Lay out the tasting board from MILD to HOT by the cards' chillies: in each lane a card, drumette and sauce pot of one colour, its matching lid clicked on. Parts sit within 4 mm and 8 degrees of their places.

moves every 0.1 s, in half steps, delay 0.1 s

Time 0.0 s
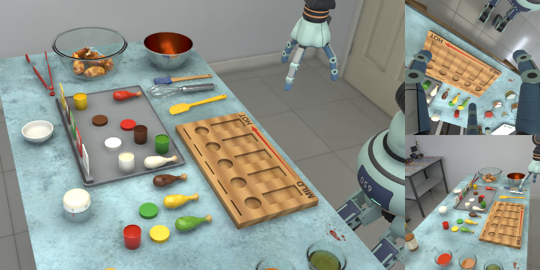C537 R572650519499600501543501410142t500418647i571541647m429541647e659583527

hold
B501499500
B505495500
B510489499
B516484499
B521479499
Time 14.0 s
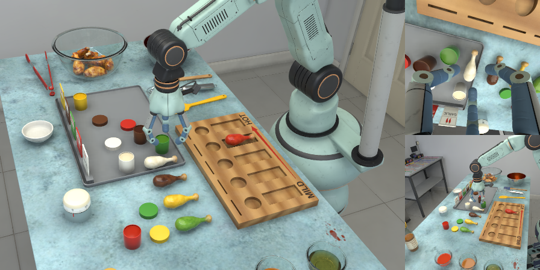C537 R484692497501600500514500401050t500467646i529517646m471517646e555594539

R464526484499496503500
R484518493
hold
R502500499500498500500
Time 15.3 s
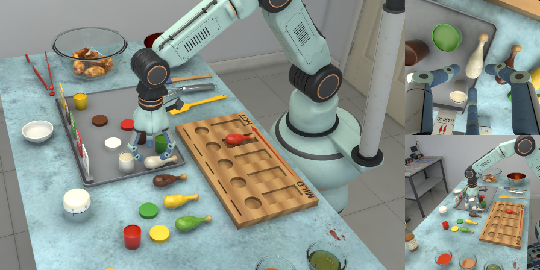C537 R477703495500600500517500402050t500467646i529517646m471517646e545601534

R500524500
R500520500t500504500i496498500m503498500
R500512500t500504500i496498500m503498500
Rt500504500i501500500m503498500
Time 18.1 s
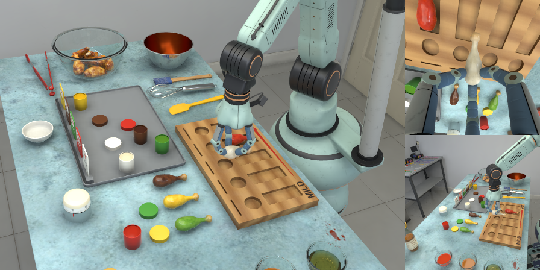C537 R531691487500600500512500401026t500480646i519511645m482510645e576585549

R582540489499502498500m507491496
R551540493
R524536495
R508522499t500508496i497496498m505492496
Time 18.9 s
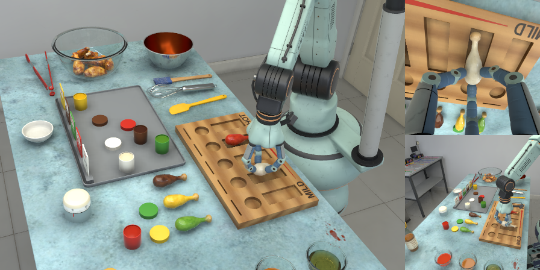C537 R549701484500600500510500401026t500480646i520511645m482509645e577585548

R499506498500514500500
R497510497500518500500
R497514497500520500500
R499518498500514500500
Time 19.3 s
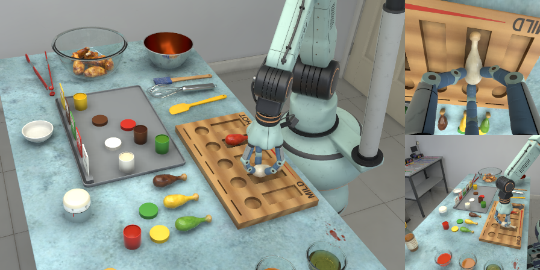C537 R548702484500600500501500400027t500480646i520511645m481508645e576585547

R500520500t500505498i499497499m503497498
R500514500500502500500t500501500i499499500m501499500
Rt500498500i501500500m499501500
Rt500496500i502501500m497502500
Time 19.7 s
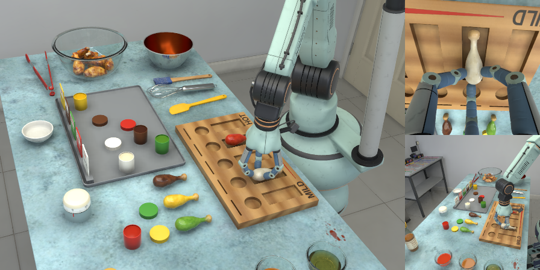C537 R548705484501600500495500400027t500480645i521512645m481508645e575586545

Rt500494500i504502500m496503500
Rt500491501i506504501m493506501
Rt500491501i507504501
Rt500495501i503502501
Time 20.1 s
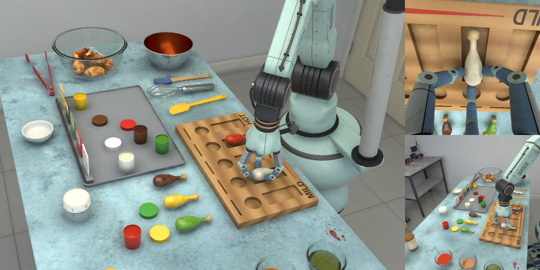C537 R548706484501600500495500400037t500474646i525514645m477511645e575586544

Ri500500501m498502501
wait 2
Rm500501500
hold
Rt500498500i501501500m498501500
R499500503500502500500m498501500
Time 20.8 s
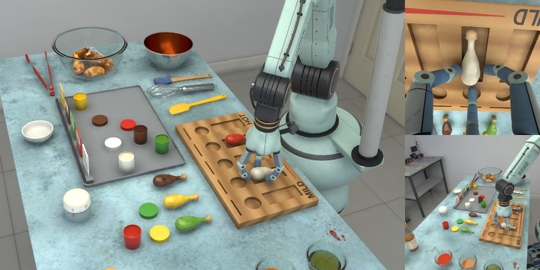C537 R548706484501600500495500400046t500469646i527516647m473515646e575586544

R500502506500506500500
R501502508501506502500
R500500506501506502500
R501500504
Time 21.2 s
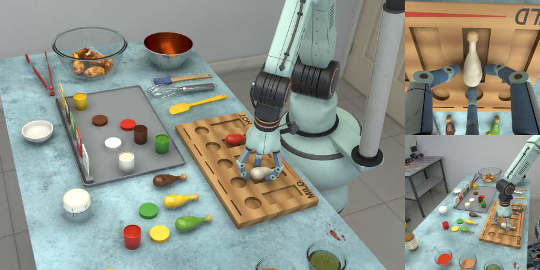C537 R548706485500600500491500400050t500467646i528516647m471516647e575586545

hold
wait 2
Rt500505500i495497500m504498500
hold
Rm504498500
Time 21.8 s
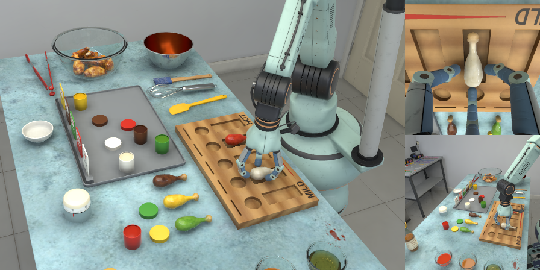C537 R548706485500600500490500401046t500469646i526515647m473516647e575586545

Rt500505500i495497500m504498500
Rt500505500i495497500m504498500
Ri495497500m504498500
Ri499499499m504498500
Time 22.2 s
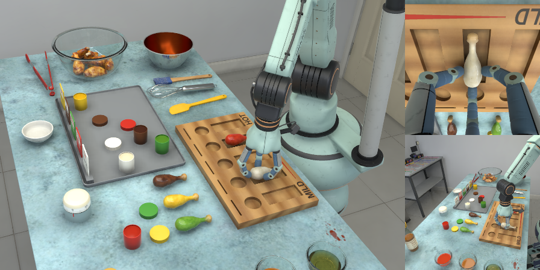C537 R548706485500600500490500401035t500475647i522513647m477513647e575586545

Ri497498499m501499500
Rt500505498i492495496m506496497
Rt500509496i487492494m511494495
Rt500508497i489493495m510495496
hold
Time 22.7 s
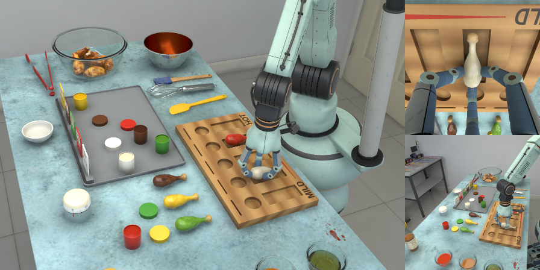C537 R548706485500600500490500401032t500476646i520512646m479512646e575586545

hold
R502492495
R507486491500498500500
R506498493
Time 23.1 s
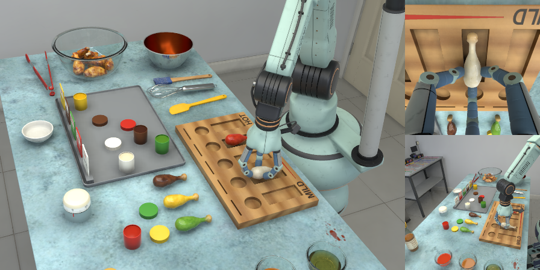C537 R549705484500600500490500400031t500476646i520512646m479512646e575586545

R503510497t500506498i492495497m506496497
R499510498t500502499i497498499m502499499
R500504500t500499500i501501500m499501500
Rt500497500i503502500m497502500
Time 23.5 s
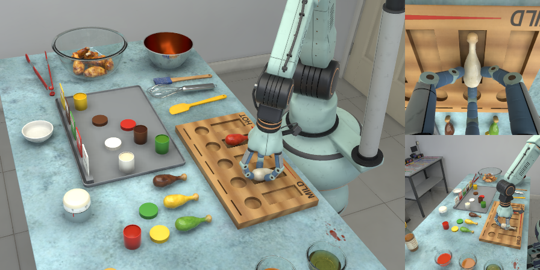C537 R549707484500600500491500400033t500476646i520512647m478512646e575586544

Rt500495500i504502500m496503500
Rt500494500i506503500m495503500
Rm497502500
Rt500498500
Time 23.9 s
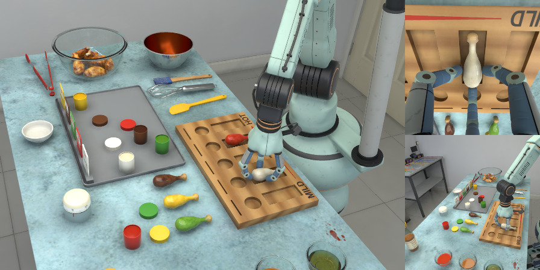C537 R549707484500600500491500400043t500470646i525515647m474515646e575586544

Ri501500500
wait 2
R493480498
R482460492t500498500i502501500m498501500
R456450481498500501500
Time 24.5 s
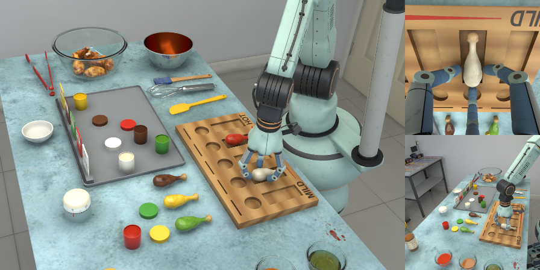C537 R549705484500600500491500400046t500469646i527515647m473516646e575586545

R432452469499500503500
R414462461500500504500
R406476458498500505500
R403484456
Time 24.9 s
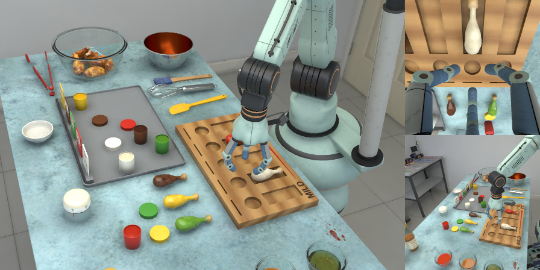C537 R535695478498600499491499400050t500467646i529516647m472516646e573587543

R401490455498502505500
R401494455498502505500
R404498458498500505500
R404506458498500505500
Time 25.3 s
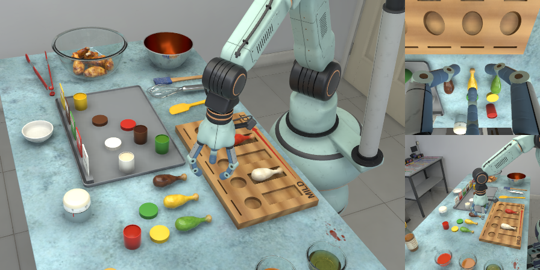C537 R514692468496600498490498401050t500467646i529516647m471517646e564592533

R412514462498500505500
R435524472498500505500
R466528483
R486518493
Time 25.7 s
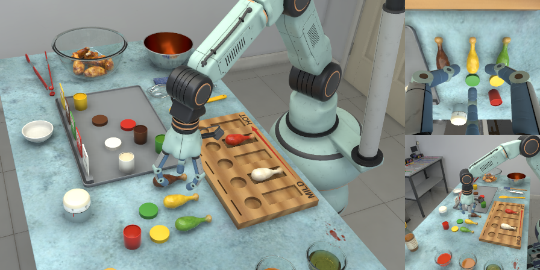C537 R495695461494600497490497401050t500467646i529516647m471517646e553600524

R497506499499500503500
hold
hold
R497516499
